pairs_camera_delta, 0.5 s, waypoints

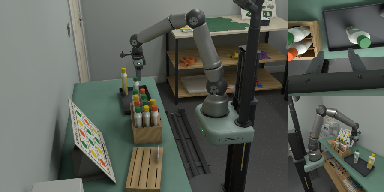R -33 -114 1931, 4 88 46, -15 -45 88, 54. Base. Camera 1032, -4 -88 -47

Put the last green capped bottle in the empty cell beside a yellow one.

position x=-21 y=-31 z=+62 rotation rx=+0.7 ry=-0.4 rz=-0.3 | base forward=+0 left=+0 turn_left=+0.0
